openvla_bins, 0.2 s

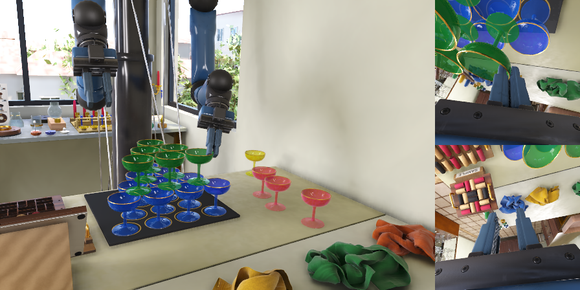R -265 -101 769, 20 94 -27, 90 -7 43, 28. L -14 18 931, -9 92 -38, 96 19 21, 6. Base. Camera 1070, 4 -97 -24

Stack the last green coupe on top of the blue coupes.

128 128 128 128 128 128 76 128 128 128 128 128 128 77 128 128 128
